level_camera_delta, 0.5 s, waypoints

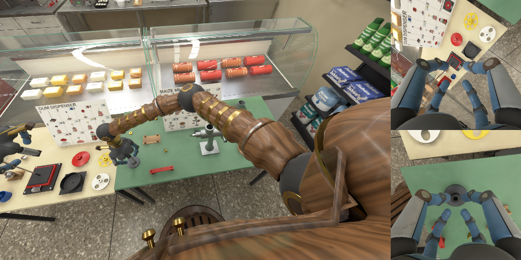R -390 834 366, 0 100 0, 66 0 75, 43, tips 0 -31 178, 32 0 179, 0 31 178, -31 0 179. L -661 515 252, -32 91 28, 94 34 -3, 56, tips 0 38 179, 37 0 179, 0 -38 179, -37 0 179. Base. Camera 900, 0 82 57, 100 0 0

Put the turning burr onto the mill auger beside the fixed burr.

R500536499501501500501t500500500i500500500m500500500r500500500 L500500500500500500501t500500500i500500500m500500500r500500500 B500500500
